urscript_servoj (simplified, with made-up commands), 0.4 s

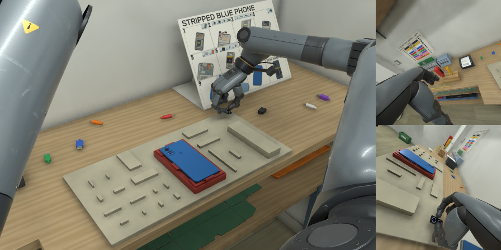R joints 2 71 -2 72 106 -68 -70, 469 -578 37, 1 -1 -100, 69 72 0, 4, tips 17 31 108, 25 58 109, 6 44 69, -13 41 61. L joints 59 75 -25 130 75 -98 61, 517 193 407, 0 0 -100, -100 0 0, 96, tips 17 13 122, 29 -106 123, 6 -107 125, -18 -107 121. Torso joints 699. Base. Camera 125 413 662, 36 -76 -55, -90 -43 1
right: servoj([0.0365, 1.2423, -0.0371, 1.2606, 1.8551, -1.1932, -1.2297])
right: rq_move(246)
right: set_thumb([0.017, 0.031, 0.108])
right: set_index([0.025, 0.058, 0.109])
right: set_middle([0.006, 0.044, 0.069])
right: set_ring([-0.013, 0.041, 0.061])
left: servoj([1.0345, 1.3012, -0.4291, 2.2660, 1.3079, -1.7160, 1.0719])
left: rq_move(0)
left: set_thumb([0.017, 0.013, 0.122])
left: set_index([0.029, -0.106, 0.123])
left: set_middle([0.006, -0.107, 0.125])
left: set_ring([-0.018, -0.107, 0.121])
set_torso([0.699])
set_base([0.000, 0.000, 0.0000])

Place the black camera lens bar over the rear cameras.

right: servoj([-0.0295, 1.2937, -0.0604, 1.5937, 1.7997, -1.0711, -0.9714])
right: rq_move(255)
right: set_thumb([0.018, 0.035, 0.106])
right: set_index([0.025, 0.054, 0.107])
right: set_middle([0.006, 0.044, 0.067])
right: set_ring([-0.013, 0.042, 0.059])
left: servoj([1.0357, 1.3006, -0.4297, 2.2651, 1.3077, -1.7165, 1.0717])
set_base([0.000, 0.000, 0.0001])
